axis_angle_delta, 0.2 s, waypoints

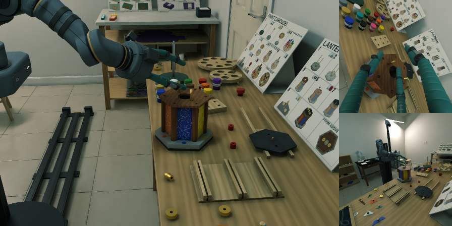R 682 -190 1016, 74 50 -45, 37 25 89, 73. Base. Camera 561 -1157 1360, 9 90 -43, 99 -10 0

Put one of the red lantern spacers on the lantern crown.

position: 3.1 0.0 1.4; rotation: -0.04 0.69 -0.73 4.9; gripper: 3.5
base: 0.0 0.0 0.0
